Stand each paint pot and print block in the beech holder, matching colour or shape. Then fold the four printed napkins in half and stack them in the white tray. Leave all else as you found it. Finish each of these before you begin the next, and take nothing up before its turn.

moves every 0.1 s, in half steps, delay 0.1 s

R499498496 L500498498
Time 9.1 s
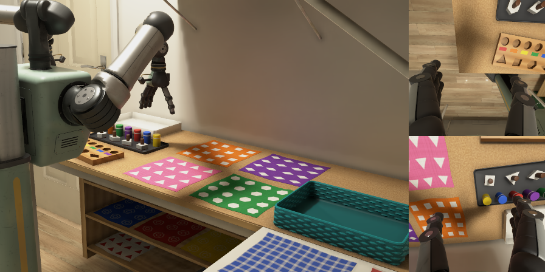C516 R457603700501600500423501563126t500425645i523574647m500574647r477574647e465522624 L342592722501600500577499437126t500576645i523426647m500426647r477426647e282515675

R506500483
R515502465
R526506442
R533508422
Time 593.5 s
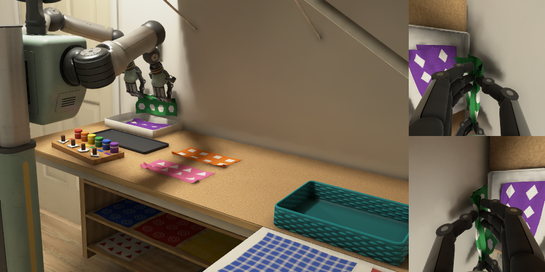C516 R461610784529587540450549429000t500494643i523515647m500511647r477515646e453531683 L426611809528587540550451571001t500507643i523486647m500488647r477486647e341524747

R502532502 L501532504
R497532494500500502500 L499532496500500500500
R494528485496500503500 L494526487496500503500
R489522479495500505500 L489520479495500505500
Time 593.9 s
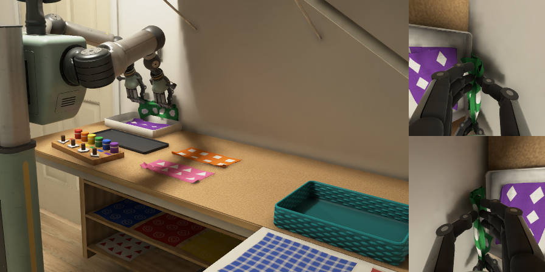C516 R461618785528587539449548429000t500494643i523515647m500511647r477515646e453536685 L426619810528587540550451571001t500507643i523486647m500488647r477486647e342530749

R484516474495500505500 L482516474495500505500
R482512472495500505500 L480514473495500505500
R480512473493500505500 L482512472493500505500
R482514472493500505500 L482514472493500505500
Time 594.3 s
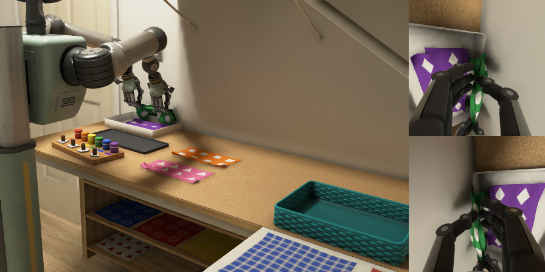C516 R457622780525590535448543426000t500494643i523515647m500511647r477515646e454537684 L423623804525590536552456573001t500507642i523486647m500488647r477486647e341531750

R484518472493500505500e498504502 L482518474493500505500
R486520474491500507500 L484520476491500507500
R484520476491500507500 L485520478491500507500
R485522478491500505500 L485520478491500507500
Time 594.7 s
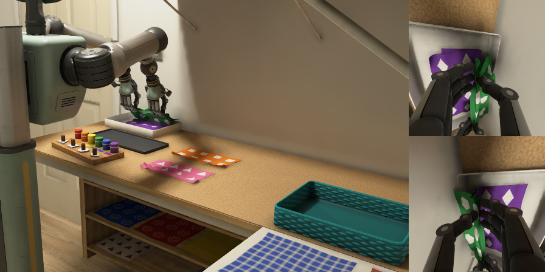C516 R454626775521593530446536424000t500494643i523515647m500511647r477515646e455537684 L419627799521593530554464576001t500507642i523486647m500488647r477486647e340531750

R485524478491500505500m500492497 L485522478491500507500
R487522478491500507500 L487522478491500505500
R487522478491500507500 L487522480491500505500
R487522478491500507500 L485524480491500507500m500508497
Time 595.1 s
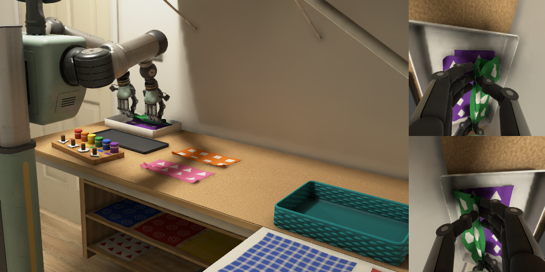C516 R450632770517596523445528422000t500494643i523515647m500511647r477515646e455540684 L416633795517596523555472578001t500507642i523486647m500488647r477486647e340533751

R485524478491500507500 L485524478491500507500
R487524480491500507500 L487522478491500507500
R487522480491500507500 L489520479491500507500
R489518481491500505500 L490518483491500507500
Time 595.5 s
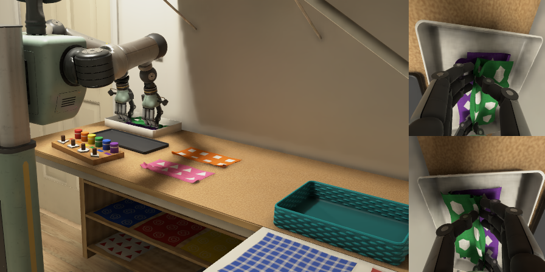C516 R447637766511598516443520420000t500494643i523515647m500512647r477515646e455543685 L413638790512598516557480580001t500506642i523486647m500488647r477486647e342536751

R492512485493500505500 L490514487493500505500
R494508489 L493508491496500503500
R497504492498500502500 L497502492498500502500
Lm500508497
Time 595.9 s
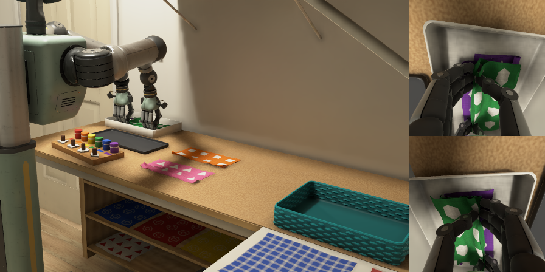C516 R446640764508599512443514419000t500494643i523515647m500512647r477515646e454545686 L411641788508599511557486581001t500506642i523486647m500488647r477486647e343538751

L500498498
hold
R500498498
hold
hold
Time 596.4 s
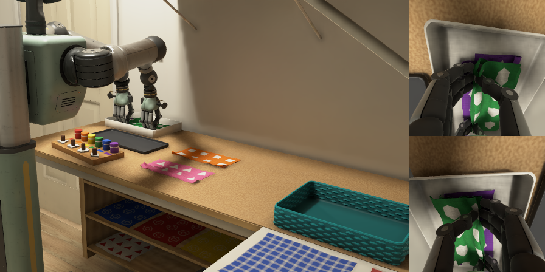C516 R446640764508599511443514419000t500494643i523515647m500512647r477515646e454545686 L411641788508599511557486581001t500506642i523486647m500487647r477486647e344538751

hold
R501498496 L499498496
hold
R501498496
hold
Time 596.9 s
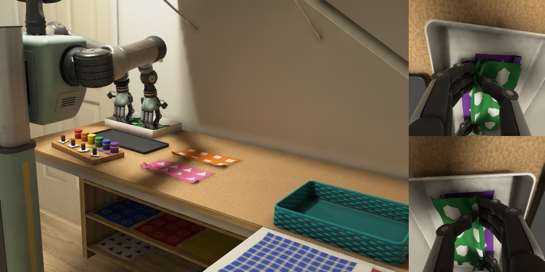C516 R446640763508599511443514419000t500494643i523515647m500512647r477515646e454545686 L411641788508599511557486581001t500506642i523486647m500487647r477486647e344538751

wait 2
R499498494t500488503m500503500 L499498496t500513503i500499500m500497500r500499500
R497498494498500500500t500483503i500503500m500507500r500503501 L499498494498500500500t500517503i500497500m500494500r500497500
R497498494496500503500t500482502m500508499 L497496494496500503500t500518503m500493500
R497500492t500492501m500504500 L497498494t500507501m500496500
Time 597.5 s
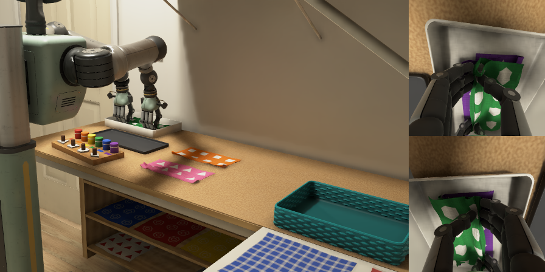C516 R446640763508599511443513419009t500487645i523515647m500513647r477515646e454545686 L411641788508599511557487581010t500514644i523485647m500486647r477485647e344538751

R499500492498500502500t500499500r500501500 L497498494498500502500t500501500m500499500
R499498494t500503500 Lt500497500m500501500
R499498496498500500500
hold
